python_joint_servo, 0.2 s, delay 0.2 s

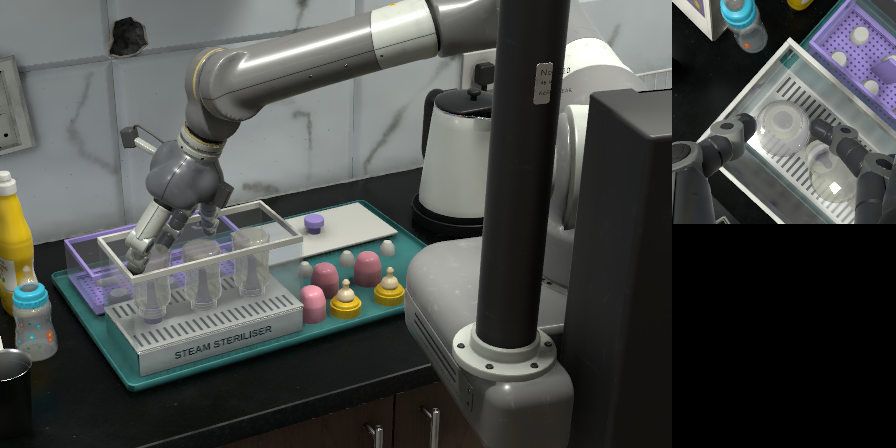R joints 19 81 78 106 99 -64 -35, 567 391 159, 22 36 -91, 80 -60 -4, 51, tips 0 -39 176, 30 112 167, 0 35 178, -30 115 165. Torso joints 884. Base. Camera -810 524 874, 86 -25 -44, -27 -96 1
arm.servo_j([0.330, 1.420, 1.364, 1.846, 1.729, -1.111, -0.603])
arm.gripper.move(0.051)
arm.move_thumb(0.000, -0.039, 0.176)
arm.move_index(0.030, 0.112, 0.167)
arm.move_middle(0.000, 0.035, 0.178)
arm.move_ring(-0.030, 0.115, 0.165)
torso.move(0.884)
base.move(0.000, 0.000, 0.000)

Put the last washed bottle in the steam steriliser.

arm.servo_j([0.326, 1.432, 1.346, 1.844, 1.702, -1.095, -0.597])
arm.gripper.move(0.036)
arm.move_thumb(0.000, -0.037, 0.176)
arm.move_middle(0.000, 0.030, 0.177)
arm.move_ring(-0.030, 0.117, 0.164)
